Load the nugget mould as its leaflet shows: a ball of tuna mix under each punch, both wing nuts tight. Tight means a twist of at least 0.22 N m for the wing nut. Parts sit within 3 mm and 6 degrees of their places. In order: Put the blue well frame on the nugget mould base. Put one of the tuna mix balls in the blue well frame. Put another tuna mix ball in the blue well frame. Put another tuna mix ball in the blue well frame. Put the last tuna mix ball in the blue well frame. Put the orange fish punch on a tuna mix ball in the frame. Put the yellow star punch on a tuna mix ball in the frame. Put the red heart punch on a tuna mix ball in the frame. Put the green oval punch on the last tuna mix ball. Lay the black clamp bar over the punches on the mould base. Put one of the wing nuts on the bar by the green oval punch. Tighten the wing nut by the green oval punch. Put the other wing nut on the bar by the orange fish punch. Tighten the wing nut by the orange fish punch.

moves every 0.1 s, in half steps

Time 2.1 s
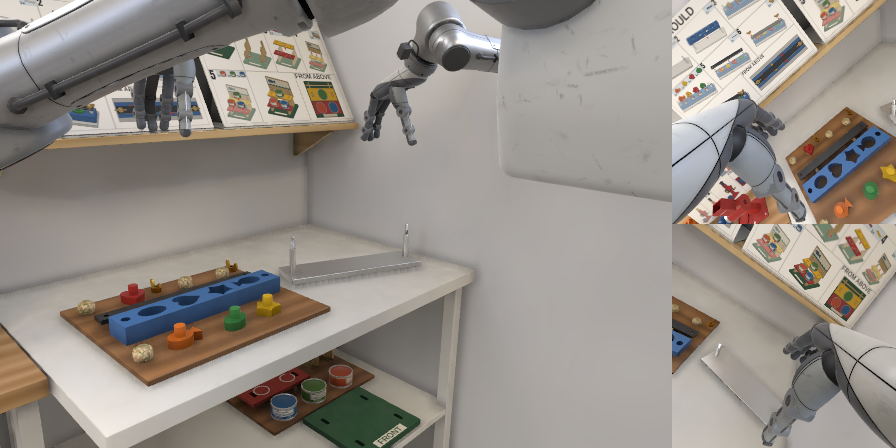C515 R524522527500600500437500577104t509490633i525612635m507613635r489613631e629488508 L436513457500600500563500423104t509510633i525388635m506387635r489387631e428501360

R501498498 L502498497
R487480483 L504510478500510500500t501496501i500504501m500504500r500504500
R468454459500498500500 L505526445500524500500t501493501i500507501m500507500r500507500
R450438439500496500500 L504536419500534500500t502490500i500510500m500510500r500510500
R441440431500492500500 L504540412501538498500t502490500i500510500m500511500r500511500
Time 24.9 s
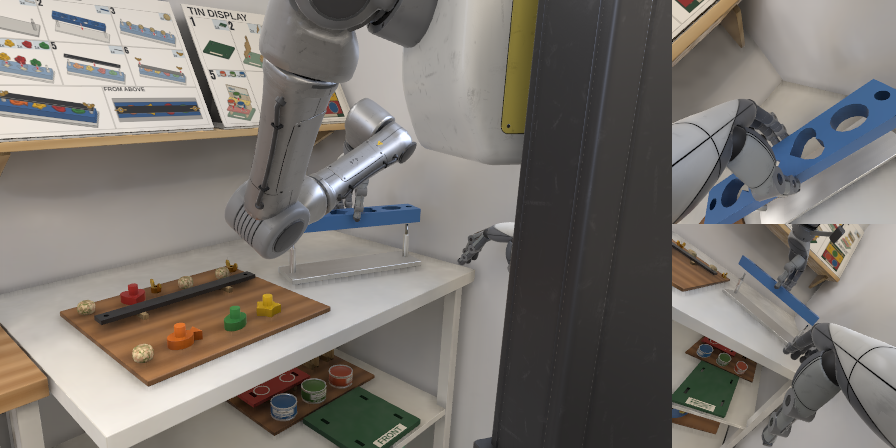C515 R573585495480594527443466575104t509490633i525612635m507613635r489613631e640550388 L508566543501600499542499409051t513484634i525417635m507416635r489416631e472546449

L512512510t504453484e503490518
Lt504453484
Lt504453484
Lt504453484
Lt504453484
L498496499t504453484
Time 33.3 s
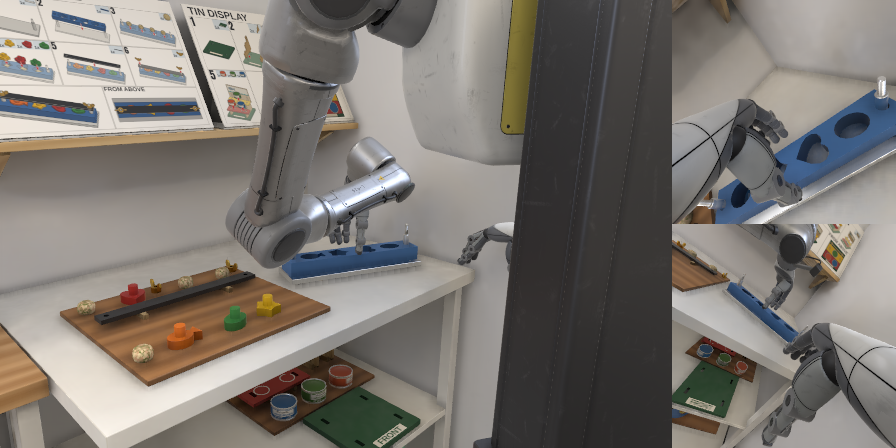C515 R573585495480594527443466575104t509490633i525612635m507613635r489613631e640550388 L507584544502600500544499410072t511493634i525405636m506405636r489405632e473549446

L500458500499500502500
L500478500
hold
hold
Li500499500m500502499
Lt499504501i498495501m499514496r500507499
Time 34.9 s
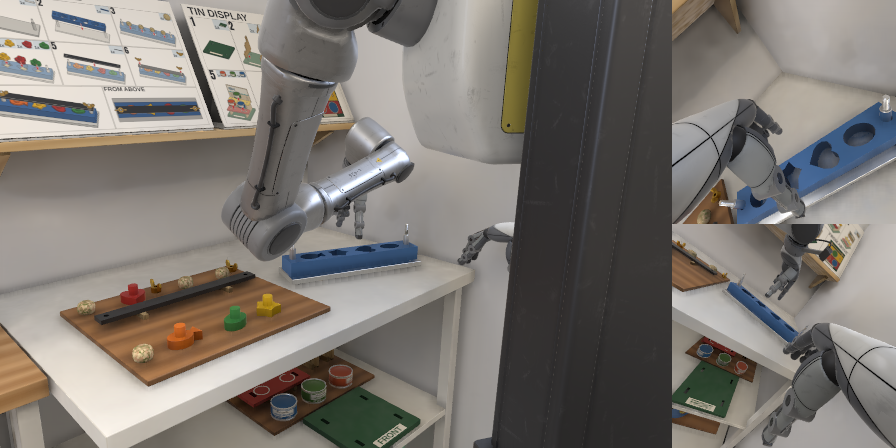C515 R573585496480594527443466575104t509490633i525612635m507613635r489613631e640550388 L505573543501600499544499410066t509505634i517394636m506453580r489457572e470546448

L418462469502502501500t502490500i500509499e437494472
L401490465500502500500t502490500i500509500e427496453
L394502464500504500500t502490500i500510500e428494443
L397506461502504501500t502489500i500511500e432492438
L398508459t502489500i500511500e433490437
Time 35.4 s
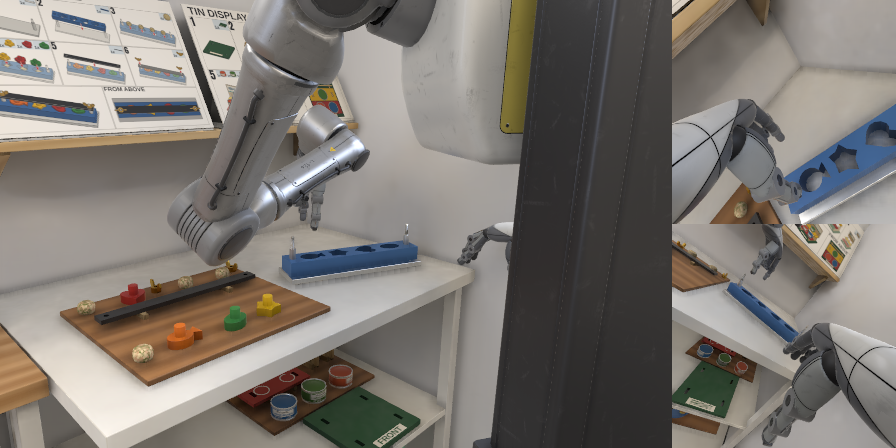C515 R573585495480594527443466575104t509490633i525612635m507613635r489613631e640550388 L483569536501600500541500409044t512491634i516408636m506453580r489457572e453545436

L398506462502502501500t502490500i500511500
L398506462t502492500i500505500
L398508462502502501500t500499500i500505500
L400510463502504501500t500500501
L405518466t500499500
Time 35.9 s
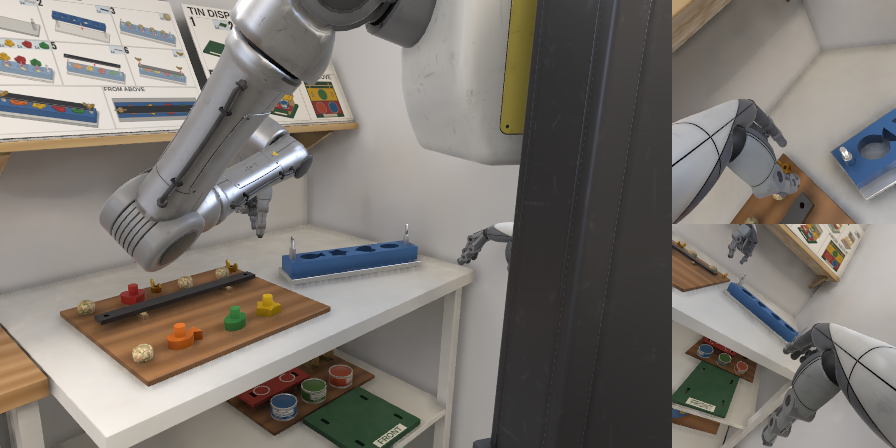C515 R573585495480594527443466575104t509490633i525612635m507613635r489613631e640550388 L453571525500600502539502408027t513480634i517420636m507453580r489457572e438541418

L417532468t500500499e465480446
L436548473502502501500t500493499i500507499m500500499r500500499
L461562484t500499500i499500500m500500501
L481554491t500496500i500504499m500500501
L495528496t500501500i500497500
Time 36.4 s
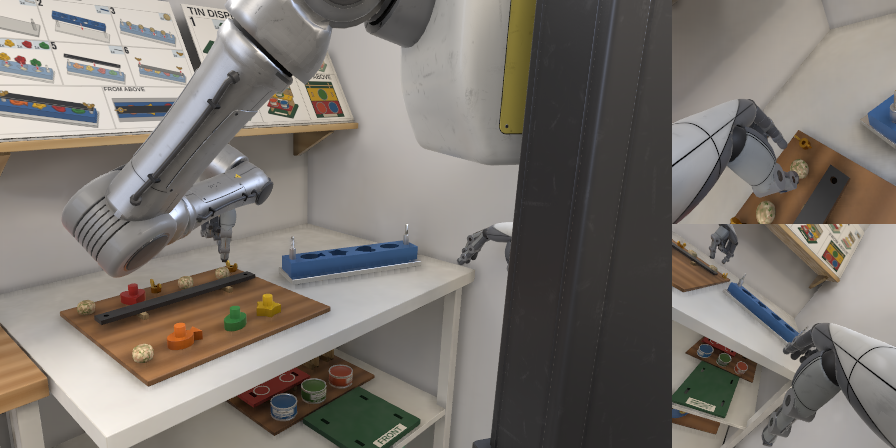C515 R573585495480594527443466575104t509490633i525612635m507613635r489613631e640550388 L438584520500600502537502407022t514477634i516423635m507453580r489457571e434539408

Lr500500501
hold
hold
hold
hold
L504496501
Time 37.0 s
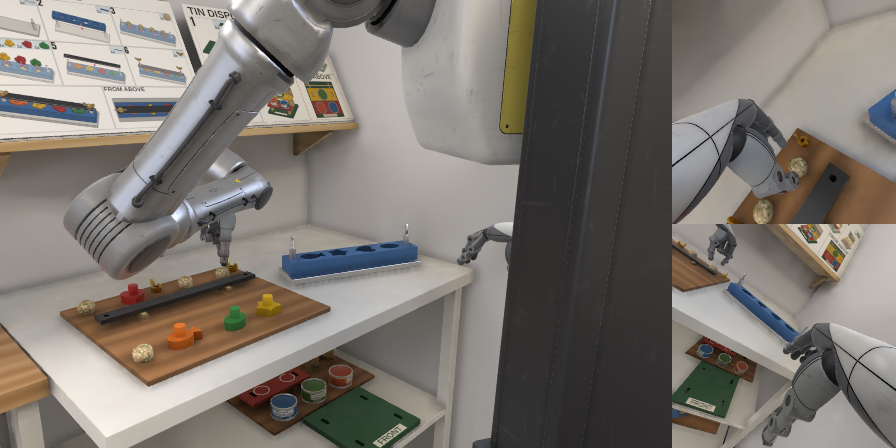C515 R573585495480594527443466575104t509490633i525612635m507613635r489613631e640550388 L438585520499600502537502407023t514477634i517422635m507453580r489457572e434539408

hold
hold
hold
L501514496
L501530493499500502500
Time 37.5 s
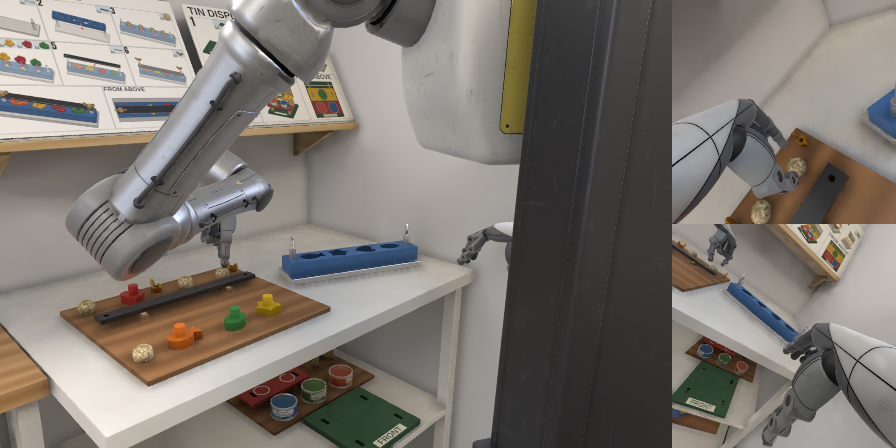C515 R573585495480594527443466575104t509490633i525612635m507613635r489613631e640550388 L438586520499600502537502407023t514477634i517422635m507453580r489457572e435540408

L501534493
L501528496
L503516500
hold
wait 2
Lt500498500i499502500
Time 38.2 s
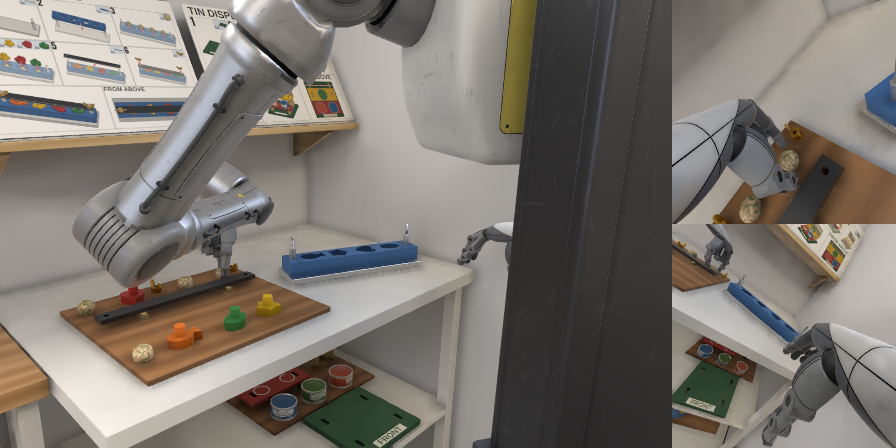C515 R573585495480594527443466575104t509490633i525612635m507613635r489613631e640550388 L438592519499600502537502407023t514477634i517422635m507453580r489457572e437542407

Lt501494500i500506500
Lt502491500i500509500
Lt500498500i500502500r500500499
Lt500494499i500506499m500500498r500500498
Lt500501500i500502500m500499500r500500499
Lt500498501i500504501m500499500r500500501
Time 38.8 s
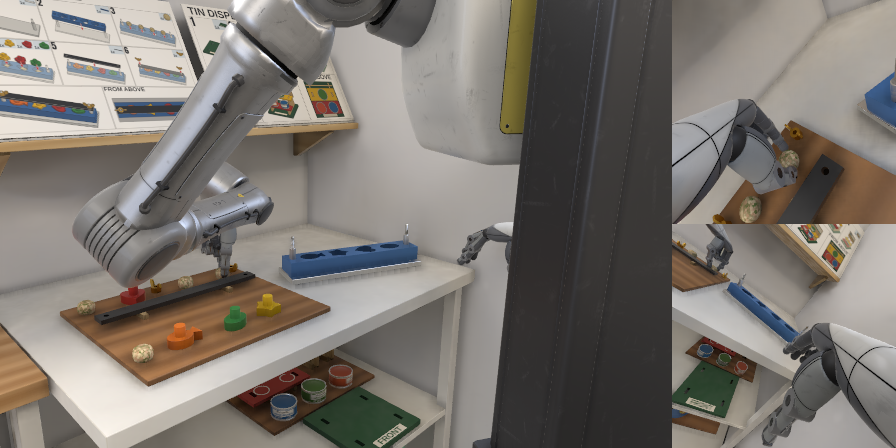C515 R573585495480594527443466575104t509490633i525612635m507613635r489613631e640550388 L438592519499600502537502407013t515470633i517429635m507453579r489456570e437542407

Lt500499500i500501500m500500501r500500501
Lt500493499i501506498m500500498r500500498
Lt501488497i502511496m500500496r500500497
L507476501t501488496i502511496r500500497
L519438503t501486496i501512496m500500497r500500497
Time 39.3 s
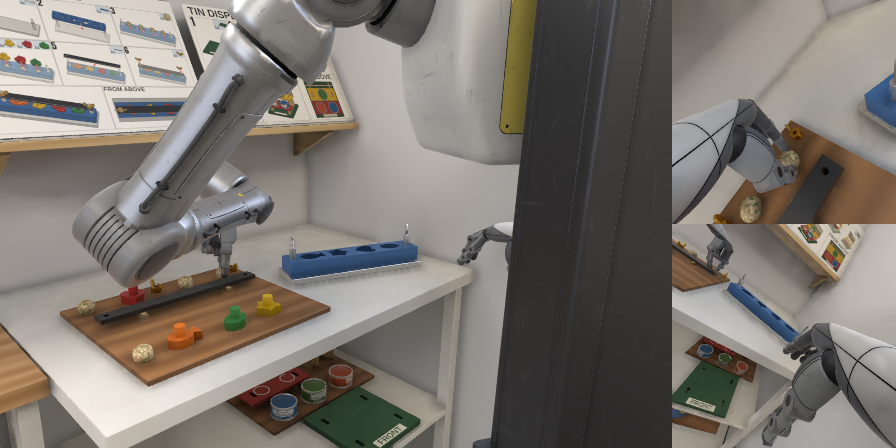C515 R573585495480594527443466575104t509490633i525612635m507613635r489613631e640550388 L439591519499600502537502407011t515469634i517431635m507452577r489456569e436541407

L537418509t501487497i501512497m500500497r500500497
L562426517t501487497m500500497r500500497e500496537
L581442523t501488497m500500497r500499497e513504549
L591452526t501488497m500500497r500499497
L594458526t501488496m500500497r500499497
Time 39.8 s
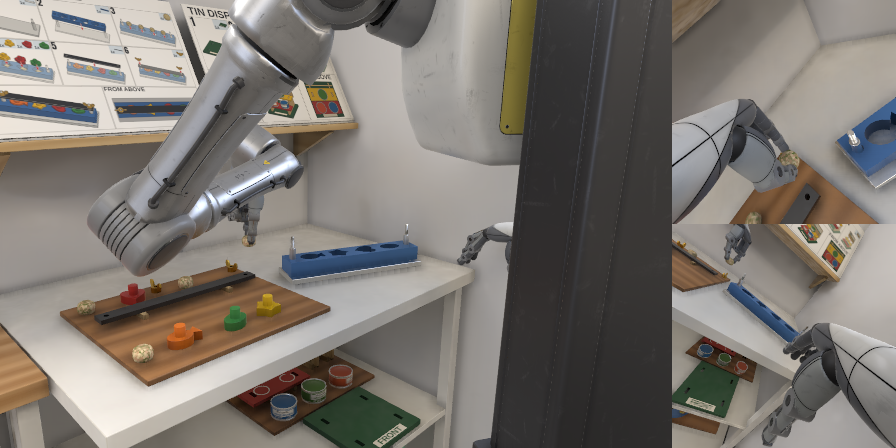C515 R573585495480594527443467575104t509490633i525612635m507613635r489613631e640550388 L454574524499600502537503407010t516468634i517431635m507452572r489456564e438542417

L595460524t501488496m500500497r500499497
L592468525t501488496m500500497
L590480525t501488497m500499497r500499498
L582504521t501488497r500499499e544512546
L567530518t501488497e539512528
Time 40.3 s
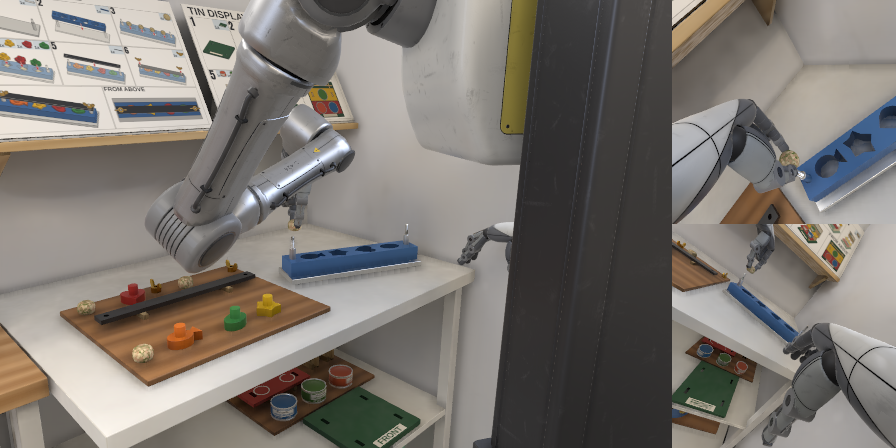C515 R573585495480594527443466575104t509490633i525612635m507613635r489613631e640550388 L478568531499600502537502407011t516468633i517431635m507451568r489454560e450545431

L545552512t501488497
L524566505t501488497
L510556498t501488497
L501526496t501488497
L500504497t501488497
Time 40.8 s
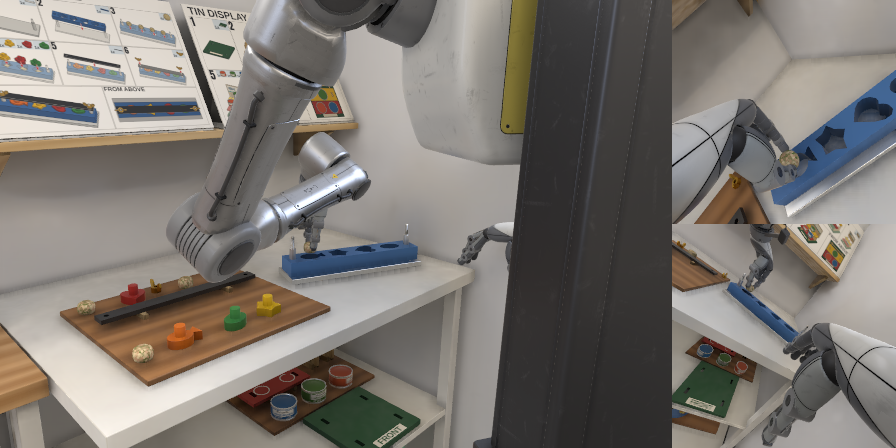C515 R573585495480594527443466575104t509490633i525612635m507613635r489613631e640550388 L484581533499600501537502407011t516468634i517431635m507451567r489454560e456549431

Lt501488497
Lt501488497
Lt501488497
Lt501488497
L500500497t501488497
Lt501488497
Lt501488497
Lt501488497
Lt501488497
Lt501488496
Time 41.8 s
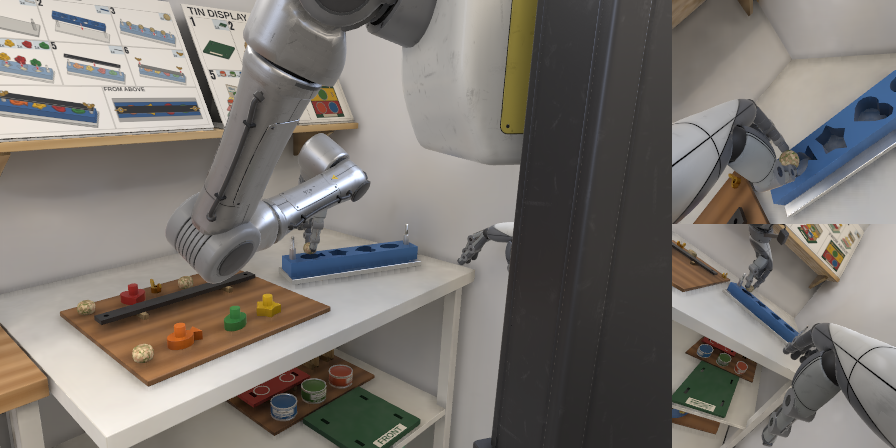C515 R573585495480594527443466575104t509490633i525612635m507613635r489613631e640550388 L484581533499600502537502407011t516468634i517431635m507451567r489454560e456549430

L502504501499500504500t501488496
L503512503499500507500t501488497
L504516501t501488497
L501514498t501488497
L500508497t501488497
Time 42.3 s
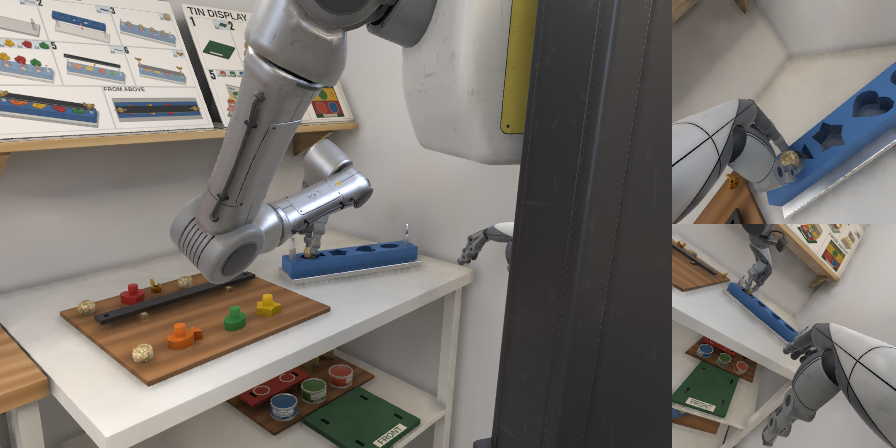C515 R573585495480594527443466575104t509490633i525612635m507613635r489613631e640550388 L485585533496600501537503407011t516468633i517431635m507451567r489454560e457549431

Lt501488497
Lt501488497
Lt501488497
Lt498508500i499497500
Lt498512501i499496500
Lt498512501i499493501
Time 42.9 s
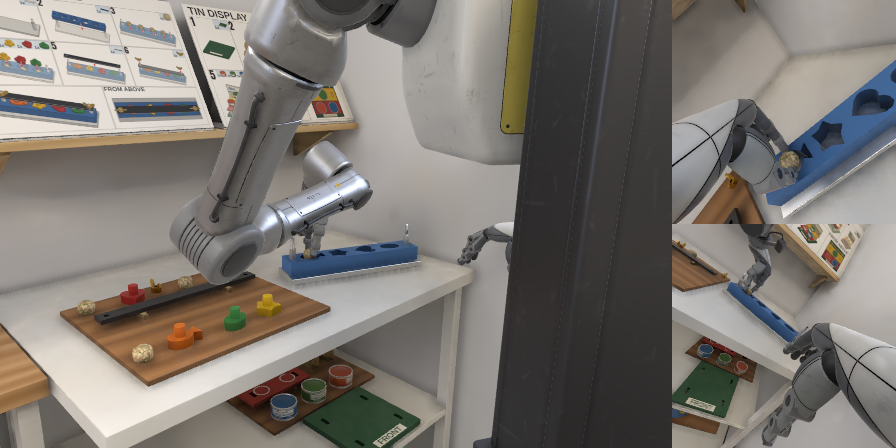C515 R573585495480594527443466575104t509490633i525612635m507613635r489613631e640550388 L484585533496600501537503407017t515474634i516429635m507451567r489454560e457549431

Lt498512500i499493501
Lt498511499i501493501
Lt499507500i501493501
Lt500502500i502493501
Li502493501
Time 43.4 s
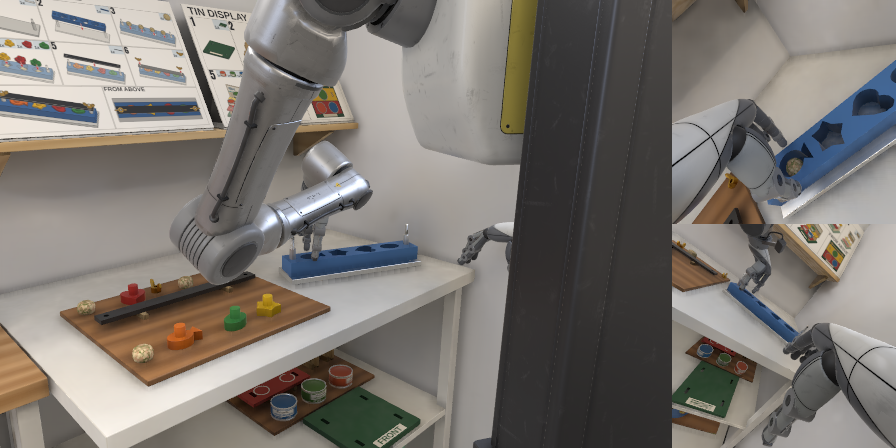C515 R573585495480594527443466575104t509490633i525612635m507613635r489613631e640550388 L484585533496600501537503407037t512488634i517418637m507451567r489454560e457549430

Lt500499500i502493501
Li502493500
Li503493500
Li503493500
Li503493500
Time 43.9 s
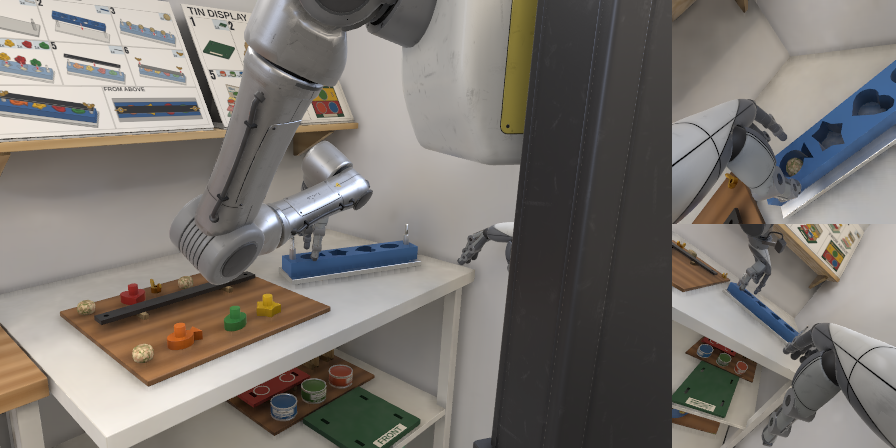C515 R573585495480594527443466575104t509490633i525612635m507613635r489613631e640550388 L484585533496600501537503407041t512487634i521407637m507451567r489454560e457549431

L498492499t500499500i495493498m500502513r500503511
L484462491t501495500i495499498
L465434483t501492500i495505498e463480497
L437446469t502492500i499509499e447478475
L413476459t500499500i499510500e440480450
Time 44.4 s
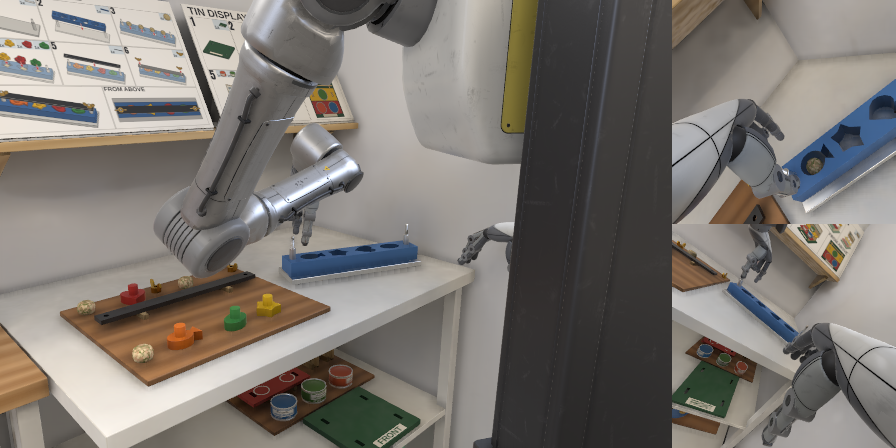C515 R573585496480594527443466575104t509490633i525612635m507613635r489613631e640550388 L477576530496600502537503407033t514480634i516407635m507453580r489457571e451546428

L402498452500500497500t500499500i500510500e440482435
L400504453i500511500e441478430
L402506455t500499500i500505500e445474432
L402508455t500499500i500504500e450472433
L403508453501500498500t500501500i500501500e453470433
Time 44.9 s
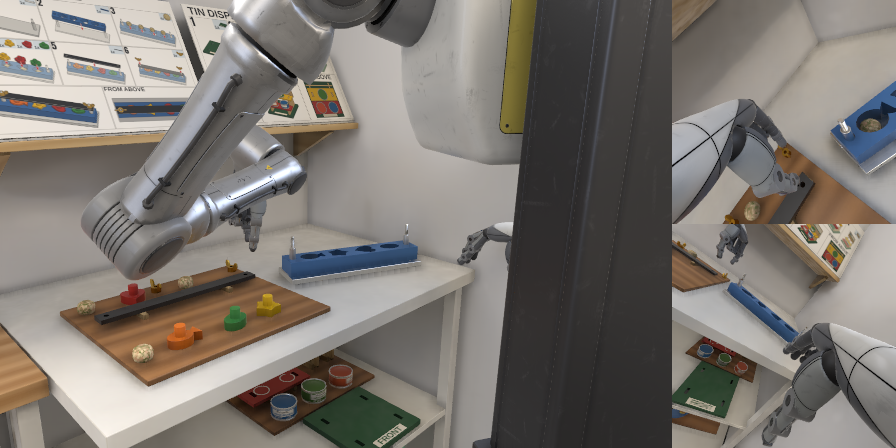C515 R573585495480594527443466575104t509490633i525612635m507613635r489613631e640550388 L451577518497600501537502407026t514479634i516419635m507453580r489457571e436540410

L403508453t500492499i501510499m500500498r500500499e457466434
L403506453500500497500t500499500i500501500m499500500r500500501e460462439
L409510455t500494499i500505499r500499500e465464443
L424528463t500502500i500496500m500500501r500500501e480478453
L444540473e493490468
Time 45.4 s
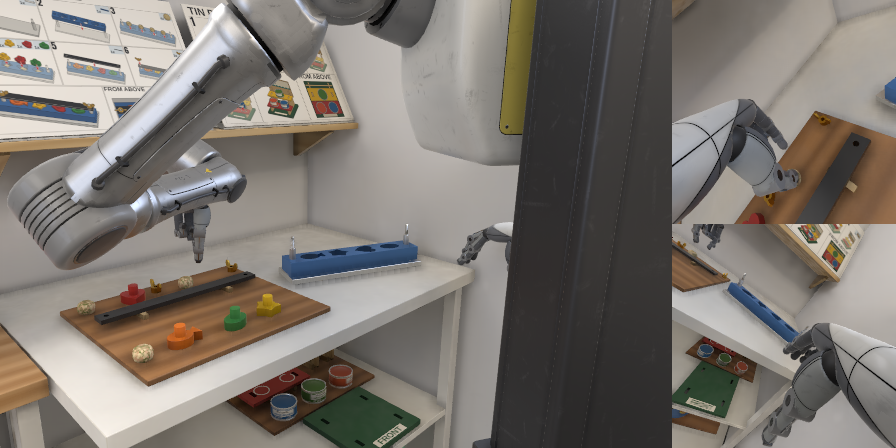C515 R573585495480594527443466575104t509490633i525612635m507613635r489613631e640550388 L427581507499600502537502407019t514475634i517425635m506453580r489456571e426532395

L471528485502498501500
L492508493
hold
L503498500500500500500
hold
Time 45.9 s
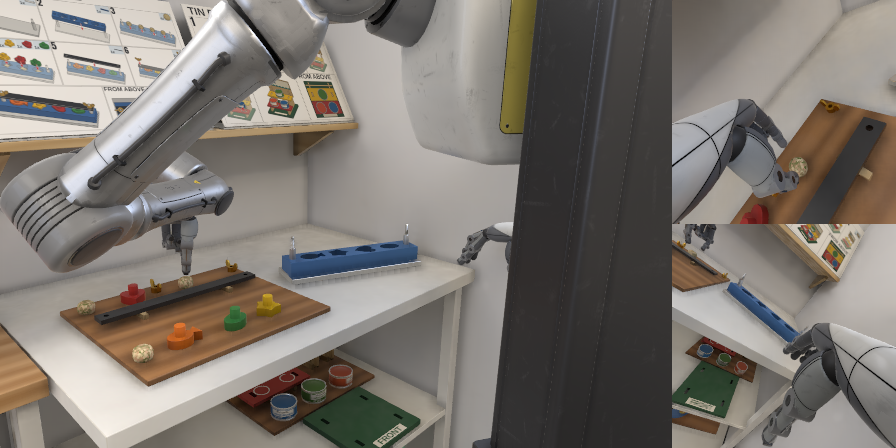C515 R573585495480594527443466575104t509490633i525612635m507613635r489613631e640550388 L423585505499600502537502407023t514477634i517421635m507453580r489457572e426532392

hold
hold
hold
L504496498
L506496500
hold
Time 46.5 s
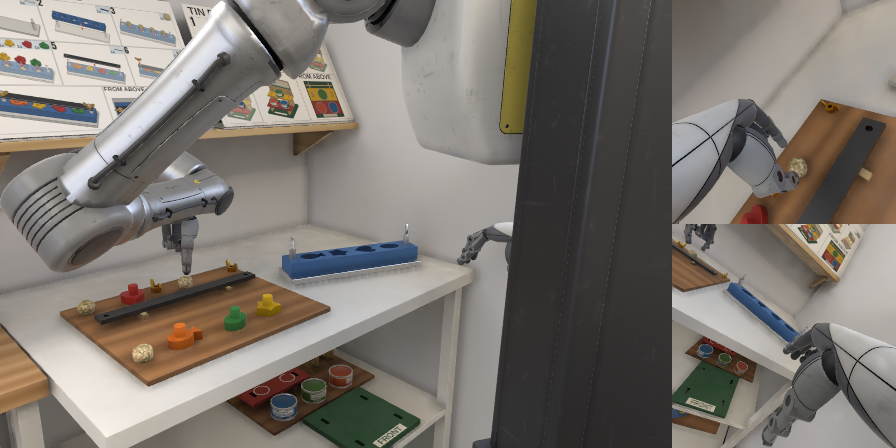C515 R573585495480594527443466575104t509490633i525612635m507613635r489613631e640550388 L423585505499600502537502407023t514477634i517421635m507453580r489457572e426532392

hold
hold
L501514496
L500530494
L501534496
L501528498
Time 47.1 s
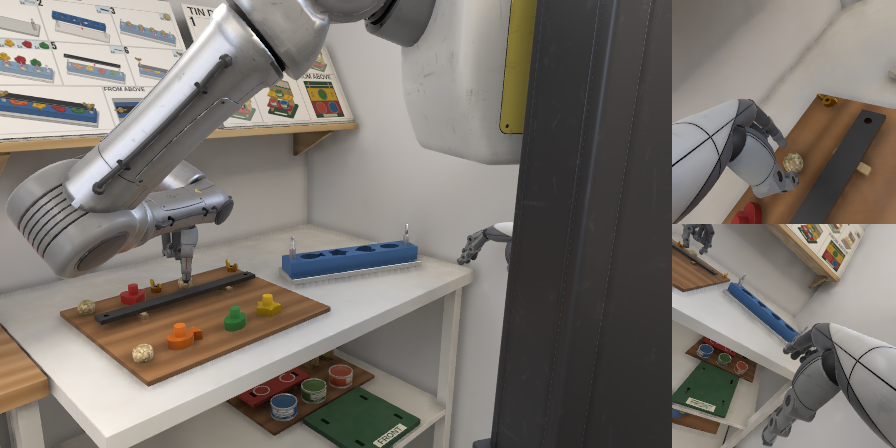C515 R573585495480594527443466575104t509490633i525612635m507613635r489613631e640550388 L423590505499600502537502407023t514477634i517421635m507453580r489457572e428534392

L501516498
hold
hold
hold
Lt500497500i499502500
Lt501494501i499505501
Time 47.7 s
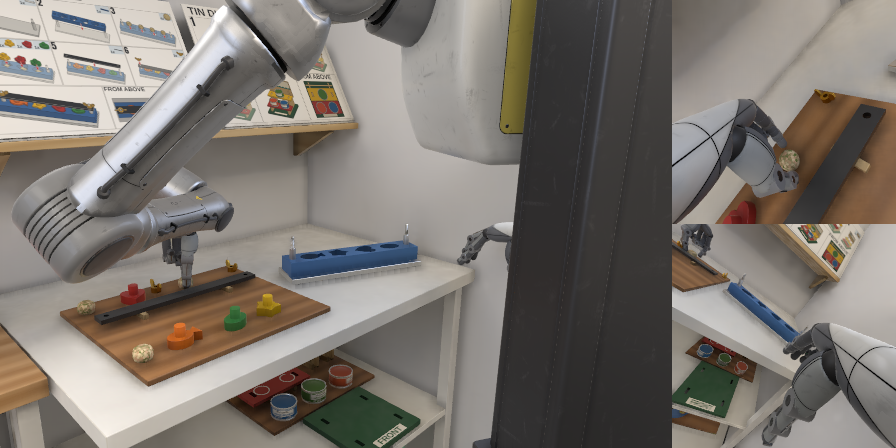C515 R573585495480594527443466575104t509490633i525612635m507613635r489613631e640550388 L422592505499600502537502407022t514476634i516422635m507453580r489457572e429535392

Lt501496500i500508500
Lt501496500i500504500
Lt501496500i500505500
Li500504500
Lt501497500
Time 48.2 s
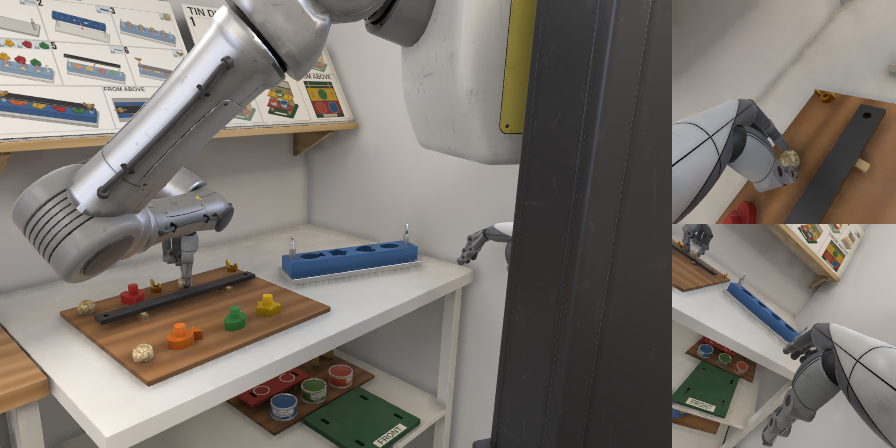C515 R573585495480594527443466575104t509490633i525612635m507613635r489613631e640550388 L422592505499600502537502407013t515470634i516429636m507453580r489457572e429535392

Lt500496499i501504499m500500499r500500499
Lt500491497i501509497m500500497r500500497
Lt501487496i502513496m500500496
L511476502t501487496r500500497
L526440504t501486497i502512497m500500497r500500497
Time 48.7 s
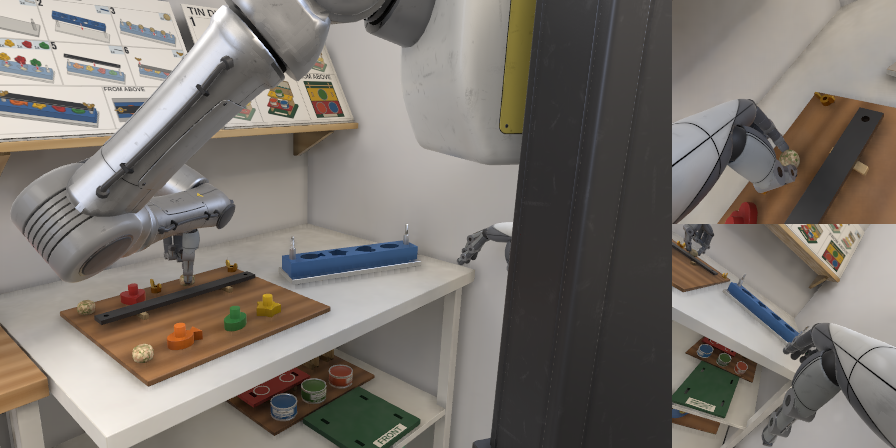C515 R573585495480594527443467575104t509490633i525612635m507613635r489613631e640550388 L424589505499600502537502407010t516468633i517431635m507453576r489457568e429534392

L552428508t501487497m500500497r500500497
L579448513t501487497m500500497r500500497
L598472516t501488496i501513496m500500497r500499497
L605486517t501488496m500500497r500499497e530532536
L606490518t501488496m500500497r500499497
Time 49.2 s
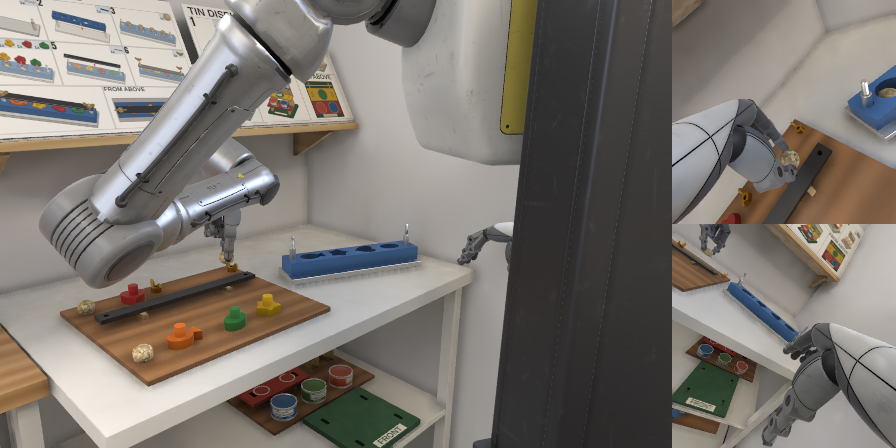C515 R573585495480594527443467575104t509490633i525612635m507613635r489613631e640550388 L446579509499600502538503407010t516468634i516431635m507453571r489456563e432538398

L605492517t501488497m500500497r500499497
L605492517t501487497m500499497
L605492517t501487497r500499499
L605492517t501487497m500499499r500498499
L606492518t501487496e553526551
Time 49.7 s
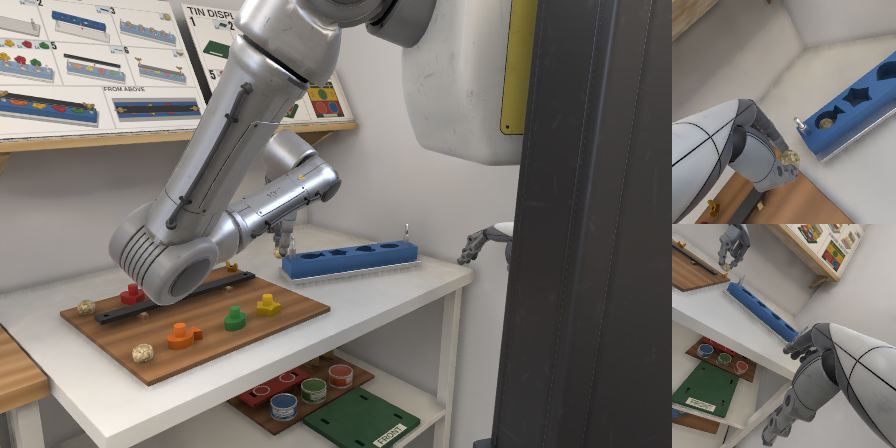C515 R573585495480594527443466575104t509490633i525612635m507613635r489613631e640550388 L470578513499600502538502407010t516468634i516431635m507452568r489454561e446548410

L605492519t501487496
L602492520t501487496m500499500
L600494525t501488497
L596494536t501488497
L575496557t501488497e551500573
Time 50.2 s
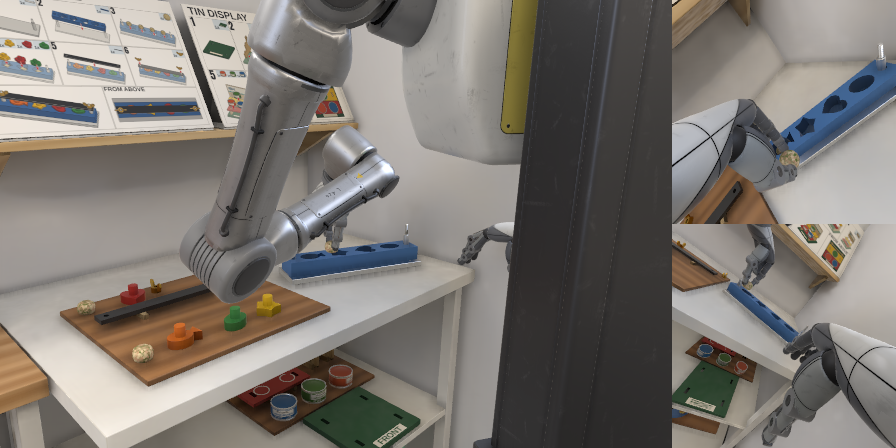C515 R573585495480594527443466575104t509490633i525612635m507613635r489613631e640550388 L499576521499600502537502407011t516468634i516431635m507451568r489453560e462554424

L541500578t501487497e533486578
L510512586t501487496e519480570
L493526578t501487496
L488526553t500487496
L492512522t500488497
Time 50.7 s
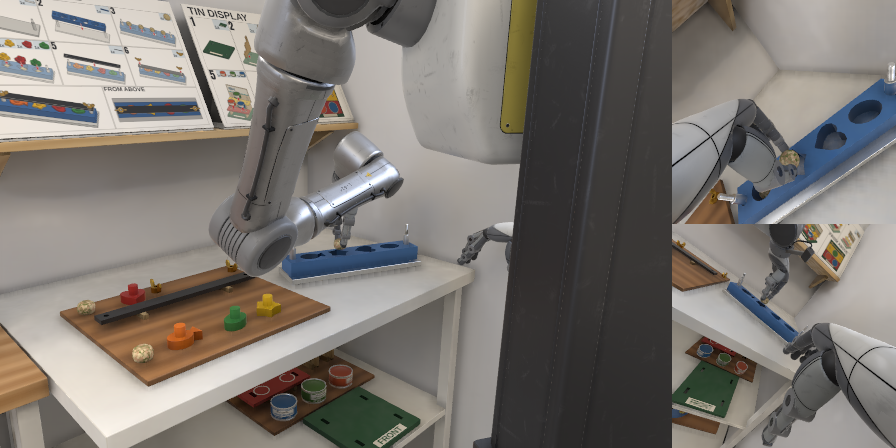C515 R573586496480594527443467575104t509490633i525612635m507613635r489613631e640550388 L501581540499600501537501407011t516468634i516431635m507451568r489453560e468550440

Lt500488497
L497498497t500487497
Lt500487496
L497502500t500487496
L497510500503500500500t500487496
